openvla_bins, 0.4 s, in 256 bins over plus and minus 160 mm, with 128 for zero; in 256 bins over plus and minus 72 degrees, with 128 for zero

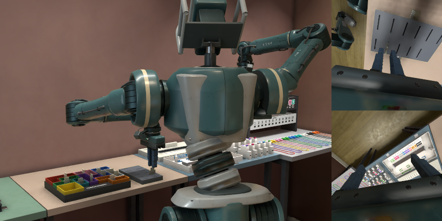R 335 -53 1701, 0 99 15, -97 3 -24, 110. L -54 216 1622, 0 99 15, -60 -12 79, 16. Base. Camera 516, 0 -99 -15

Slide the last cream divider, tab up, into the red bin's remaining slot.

128 128 128 128 128 128 255 128 138 129 128 128 128 1 128 128 128
